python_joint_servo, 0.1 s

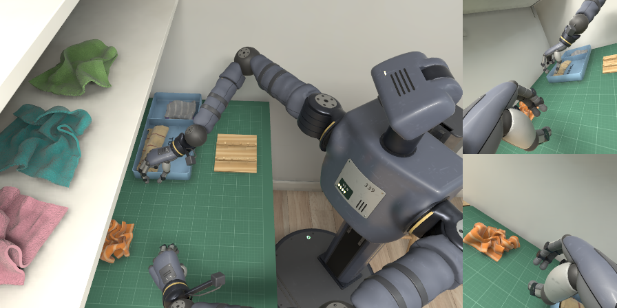R joints 101 87 -125 113 17 -37 97, 536 -455 911, 38 7 -92, 86 -39 32, 26, tips 15 27 124, 23 68 125, 7 67 125, -10 40 66, -22 39 59. L joints 94 2 -120 49 1 52 105, 586 -133 966, -23 -39 -89, -11 92 -37, 24, tips 14 -27 124, 24 -66 125, 7 -66 125, -10 -40 66, -22 -40 59. Torso joints 680. Base. Camera 630 231 1840, -32 -54 -78, -86 51 0
right.servo_j([1.766, 1.523, -2.184, 1.967, 0.292, -0.639, 1.700])
right.gripper.move(0.026)
right.move_thumb(0.015, 0.027, 0.124)
right.move_index(0.023, 0.068, 0.125)
right.move_middle(0.007, 0.067, 0.125)
right.move_ring(-0.010, 0.040, 0.066)
right.move_little(-0.022, 0.039, 0.059)
left.servo_j([1.635, 0.043, -2.089, 0.855, 0.014, 0.902, 1.829])
left.gripper.move(0.024)
left.move_thumb(0.014, -0.027, 0.124)
left.move_index(0.024, -0.066, 0.125)
left.move_middle(0.007, -0.066, 0.125)
left.move_ring(-0.010, -0.040, 0.066)
left.move_little(-0.022, -0.040, 0.059)
torso.move(0.680)
base.move(0.000, 0.000, 0.000)

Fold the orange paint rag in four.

right.servo_j([1.717, 1.429, -2.184, 1.928, 0.208, -0.643, 1.827])
right.move_thumb(0.015, 0.026, 0.124)
right.move_ring(-0.010, 0.040, 0.065)
right.move_little(-0.021, 0.040, 0.060)
left.servo_j([1.634, 0.043, -2.089, 0.853, 0.015, 0.904, 1.829])
left.move_thumb(0.015, -0.028, 0.124)
left.move_index(0.024, -0.067, 0.125)
left.move_little(-0.021, -0.040, 0.058)
